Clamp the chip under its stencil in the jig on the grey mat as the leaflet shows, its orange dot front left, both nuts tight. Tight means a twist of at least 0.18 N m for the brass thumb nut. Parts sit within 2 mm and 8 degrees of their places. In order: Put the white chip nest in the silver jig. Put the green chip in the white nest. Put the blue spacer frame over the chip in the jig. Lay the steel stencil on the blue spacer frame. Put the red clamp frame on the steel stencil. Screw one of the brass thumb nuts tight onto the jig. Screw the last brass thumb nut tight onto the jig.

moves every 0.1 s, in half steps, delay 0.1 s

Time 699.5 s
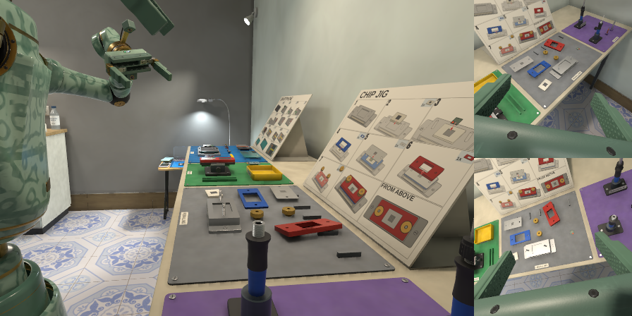C511 R477478344564573525515521403110e392460282 L445486443569549447431522431110e385492533

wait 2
R504504505500496500500
R513510513501488502500e526514494
R520518522501480504500e545522492
R528526532499472506500e562526494
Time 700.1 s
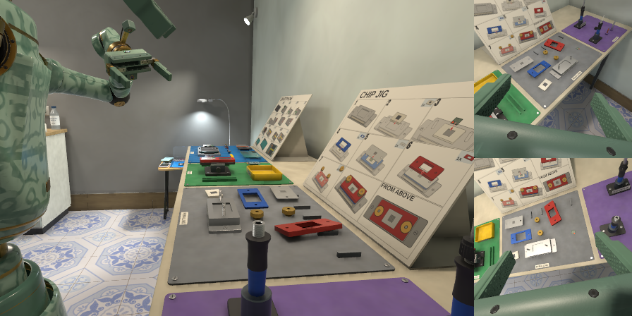C511 R479480346562573529520521404110e397462281 L445486443569549447431522431110e385492533

R533534545499466506500e576530496
R538540557499458506500e588534501
R539548568497452505500e600536510
R538556582494446505500e612534521
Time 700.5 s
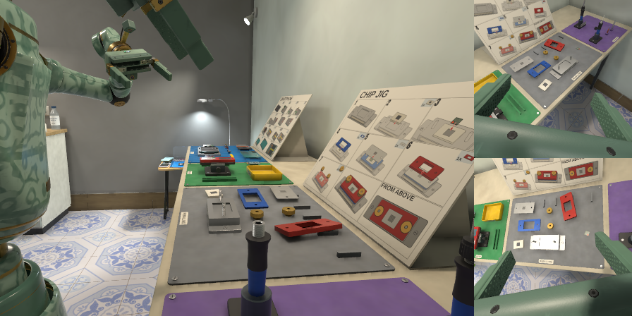C511 R487488356548576544545522414110e417470282 L445486443569550447431522431110e385492533

R532560595493442503500e616532533
R524564604490438500500
R516568610488436497500
R508570612485434497500e610514570 Le499500498
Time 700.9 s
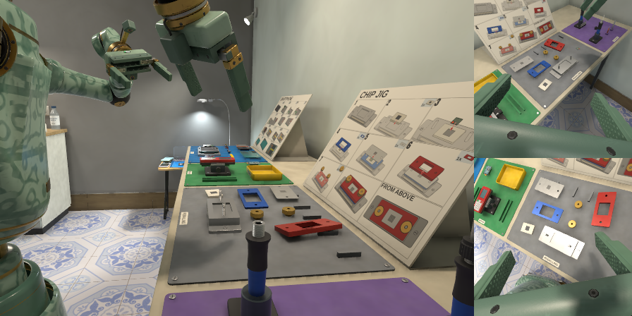C511 R493502378523580555579518441110e442476293 L445486443569550447431522431110e385492533

R498568607482434494500e600502576
R492564599482436491500e588498581 L497498500
R487564590481440492500e576496582
R484556577481446489500e563490582
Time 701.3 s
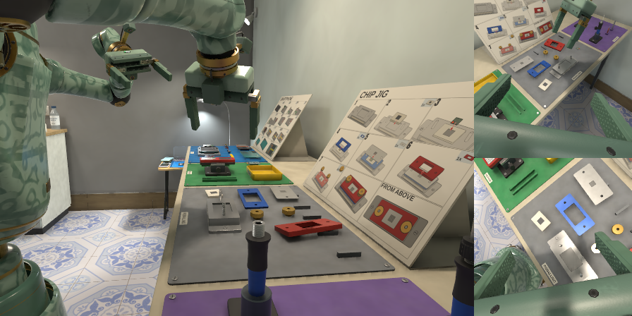C511 R493515398503586551597510478110e458476306 L445486443569550447431522431110e386492533

R483548562483452488500e549488574
R485542548485458491500e538488567
R490532536487466493500e528490554
R492524525491476495500e518492539
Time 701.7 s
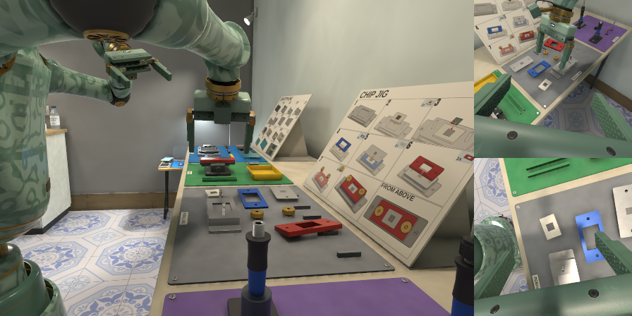C511 R489526413492592538599502515110e469474323 L445486443569550447431522431110e385492533

R494512515495486497500
R497504505
hold
hold
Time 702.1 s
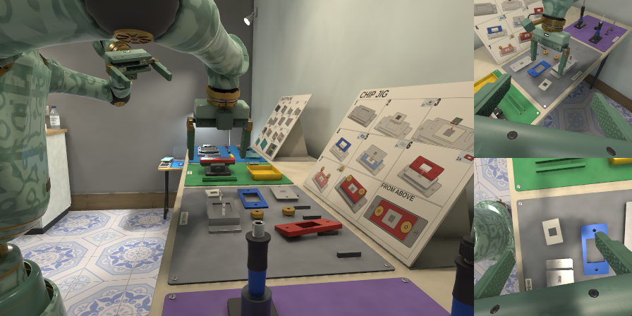C511 R488530417491594532596500527110e472473330 L445486443569550447431522431110e385492533

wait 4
R499498498
hold
hold
R498504501
R497512505500500500460
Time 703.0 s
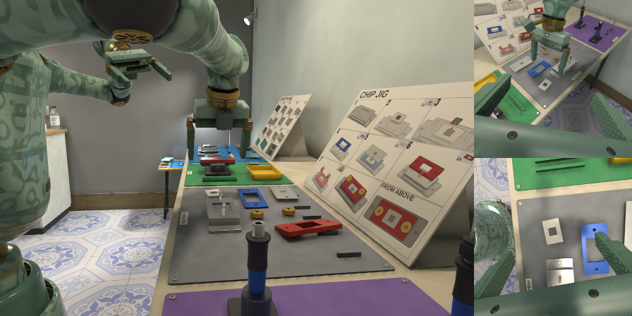C511 R488530416491594532596500527110e472473329 L445486443569550447431522431110e385492533

R493524511500500500460
R491532518500500497460
R489540519500500497470
R490544516
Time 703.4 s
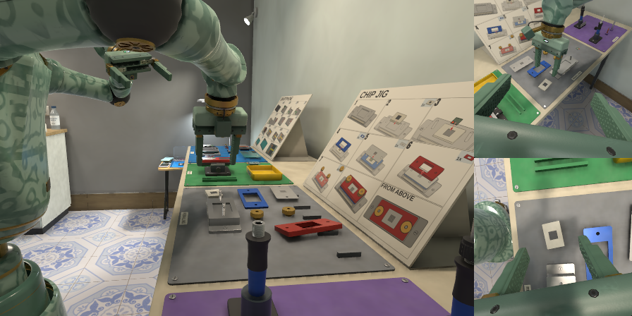C511 R487535419491594532596500527068e473475331 L445486443569550447431522431110e385492533

R493542508
R498536501
R500528500
R500518500
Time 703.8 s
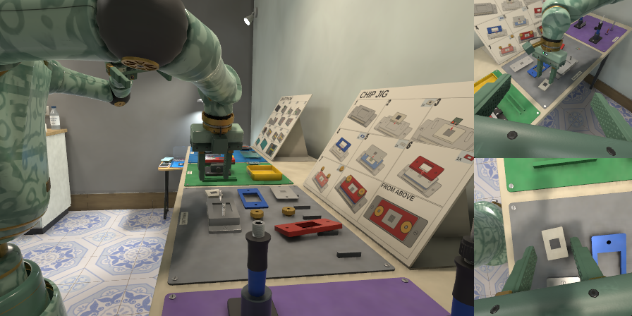C511 R486545421492594532596499527047e474480334 L445486443569550447431522431110e385492533

hold
hold
hold
R498504501
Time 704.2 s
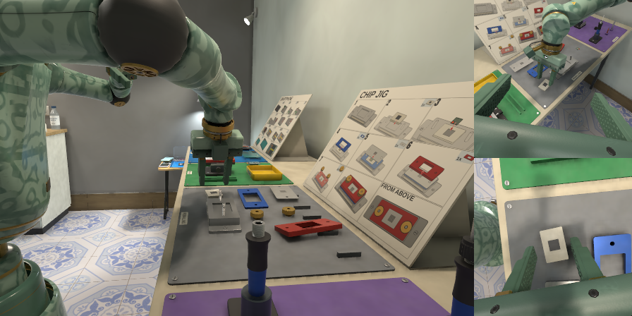C511 R486547421492594532596499527047e474481334 L445486443569549447431522431110e385492533

R498512501
R498518501502500499500
R500520503
R500518503
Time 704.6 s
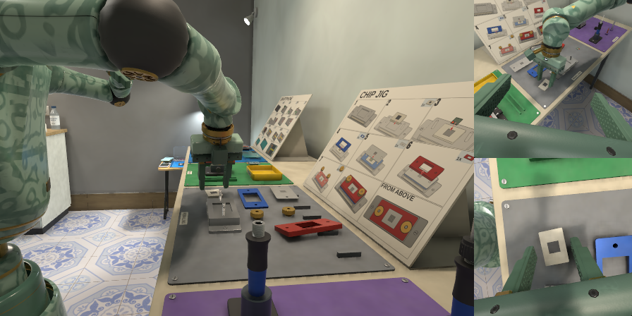C511 R486550421492594533596499527047e474483334 L445486443569550447431522431110e385492533

R498514504
hold
hold
R499498498
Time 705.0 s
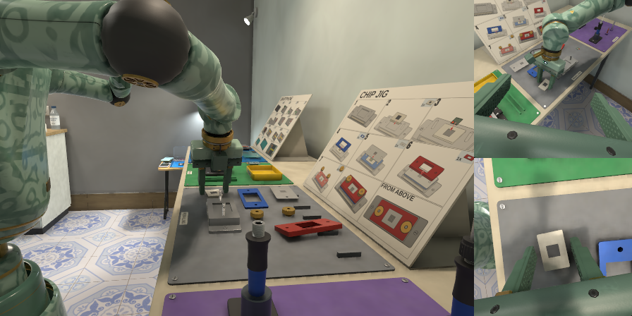C511 R486552422492594533596499527047e474484335 L445486443569550447431522431110e385492533

R499498498500500500484
hold
hold
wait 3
R500492500
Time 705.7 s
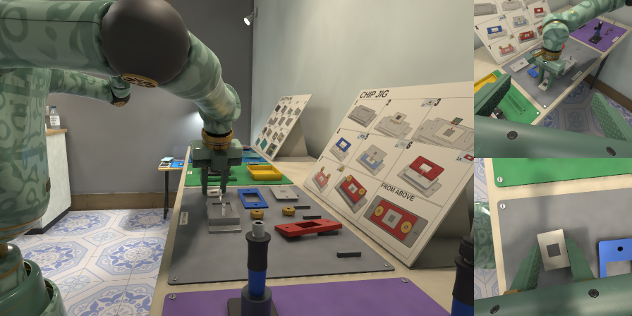C511 R486552422492594533596499527035e474484335 L445486443569550447431522431110e385492533

R499480498
R501466492
R502454480500502500500
R507448458501506502500
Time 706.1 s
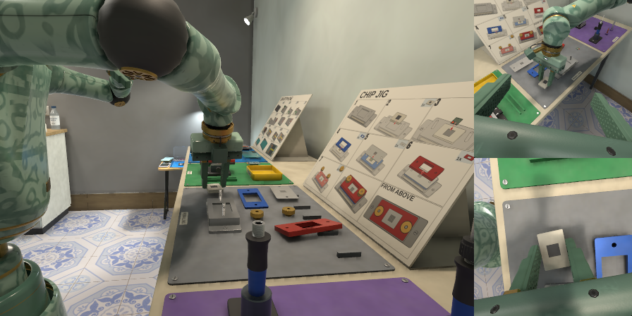C511 R486547421492594533596498527035e474482334 L445486443569549447431522431110e385492533

R510446436500508500500
R514450415500510500500
R516460408498510501500
R514484409498510501500
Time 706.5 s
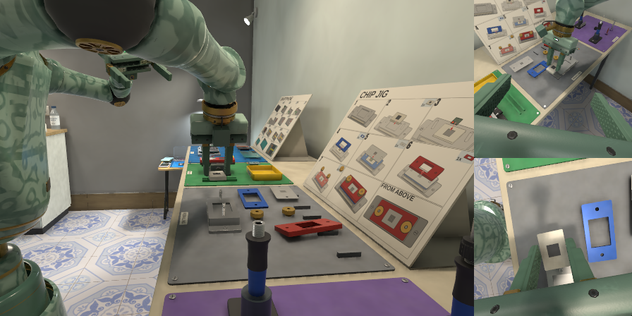C511 R490535403495594534598498519035e466476317 L445486443569549447431522431110e385492533

R513506418500510500500
R511524437500508500500
R507536461
R503540482
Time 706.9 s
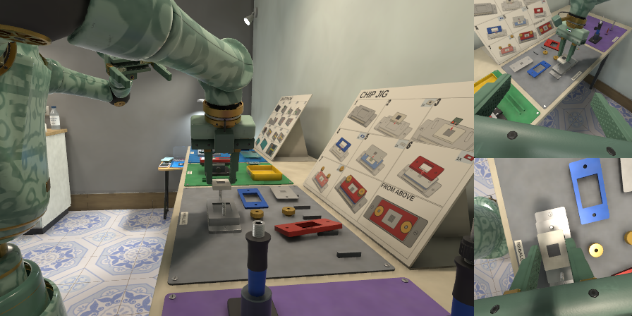C511 R492539389496594534599499514035e459478308 L445486443569549447431522431110e385492533

R501536494e501502502
R500526500
R500516500
hold
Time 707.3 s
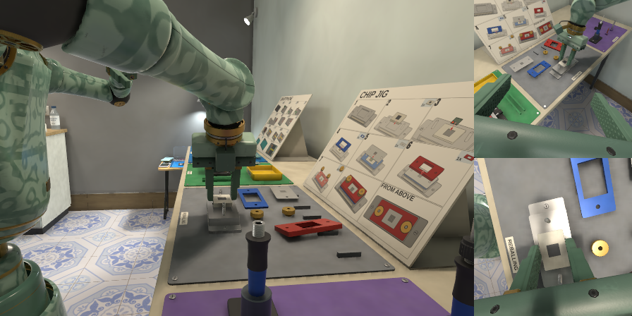C511 R493545389496594534599499514035e459478308 L445486443569549447431522431110e385492533

hold
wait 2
R500500500500502500500
R500502500
R500504500
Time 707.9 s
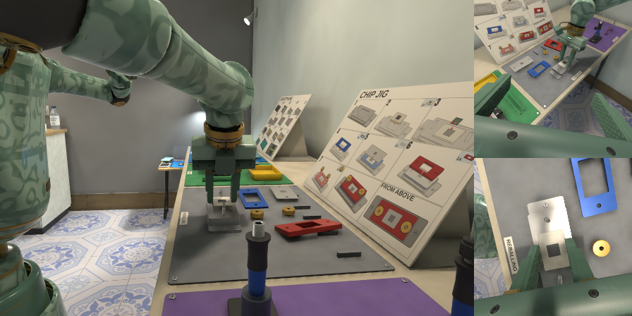C511 R493546389497594534599499513035e459479308 L445486443569550447431522431110e385492533

R499506498
R499506498
R499506498
R499504498
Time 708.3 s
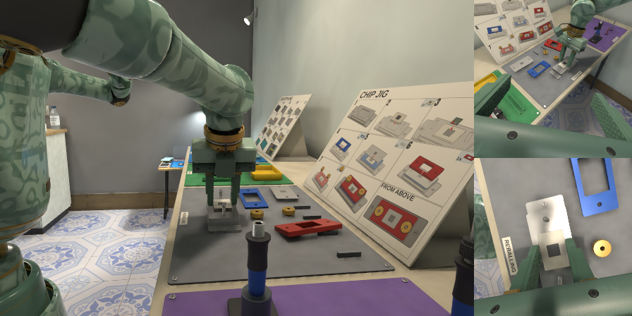C511 R493548388497594534599499513035e460479308 L445486443569550447431522431110e385492533

R499502498
hold
hold
R499500498500500500510
hold
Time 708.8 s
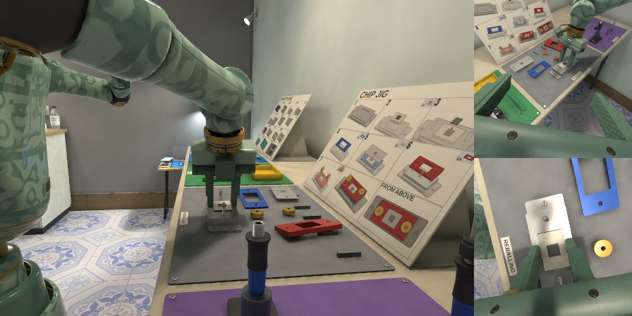C511 R493548388497594534599498513037e459480308 L445486443569549447431522431110e385492533

hold
hold
R500494500
R500488500
R499478498
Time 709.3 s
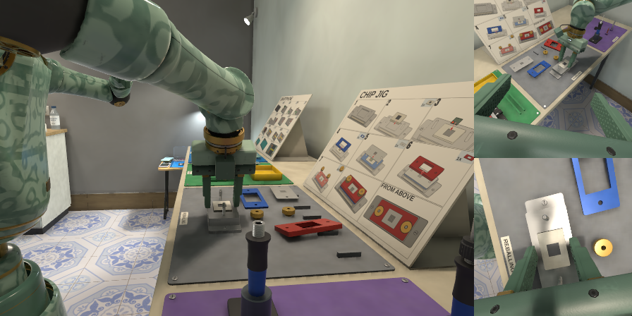C511 R493548388497594534599499513045e459480308 L445486443569550447431522431110e385492533

R500468497
R506462485496504501483
R511464466490510500500
R519476444484516500500
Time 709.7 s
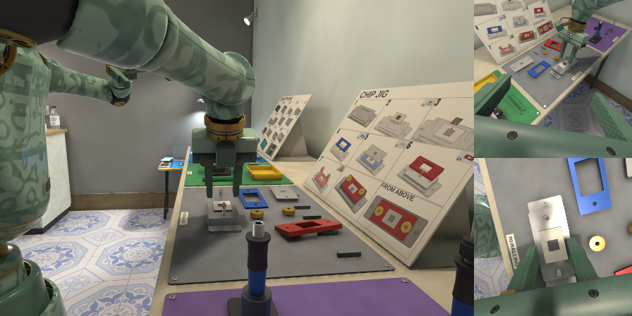C511 R493542387497594533599499512028e458478307 L445486443569549447431522431110e385492533

R524492424480520498500
R530508412477522500500
R533520407476524502500
R531528411477524503500
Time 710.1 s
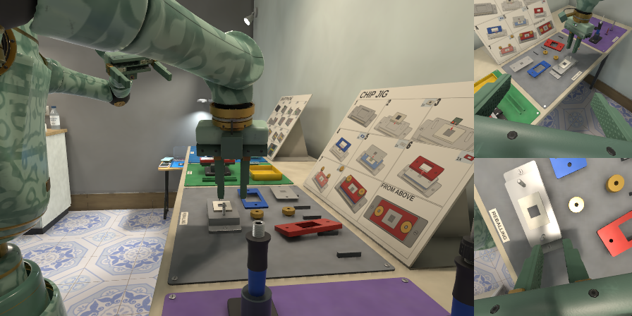C511 R500540369502598518600499496028e454477302 L445486443569549447431522431110e385492533

R528530416477522503500
R522528431481518502500
R517520453487512503500
R510512474493506501500
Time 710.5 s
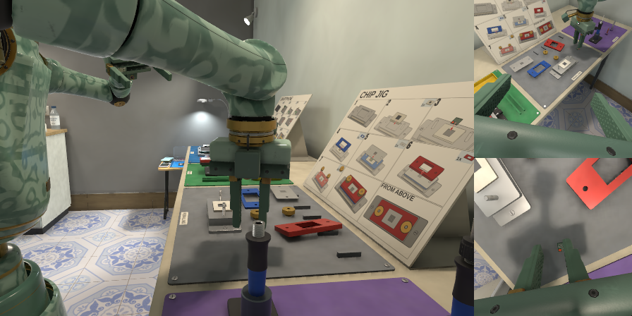C511 R506546353501600503598500481028e454478302 L445486443569550447431522431110e385492533

R504504489
R497500497497502500500
hold
R498500501500500500500
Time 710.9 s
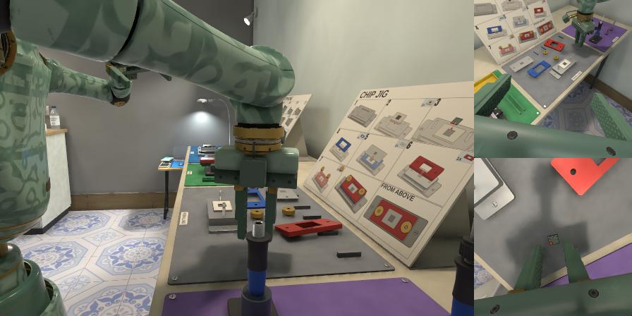C511 R507547350501600501598499478028e454478302 L445486443569550447431522431110e385492533

R500504500
R502510499
R500518500500502500500
R500526500500504500500
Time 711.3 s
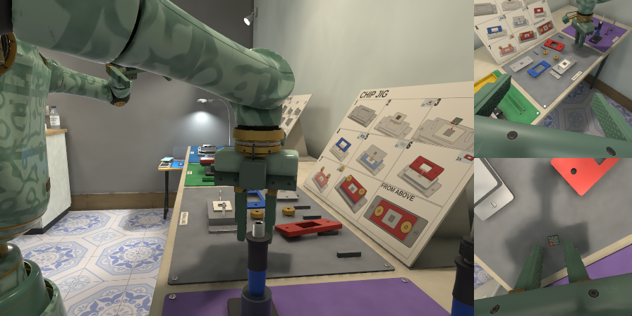C511 R507549350501600501598500479028e454478302 L445486443569550447431522431110e385492533

R499528498
R499522498
R500514500
hold
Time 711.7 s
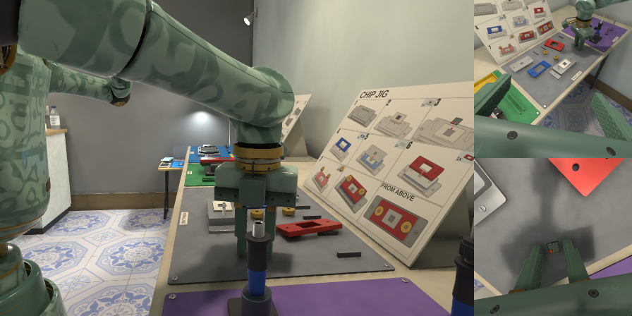C511 R507554350501600501597500477028e455479303 L445486443569550447431522431110e385492533

hold
hold
hold
R499504498500500500486
hold
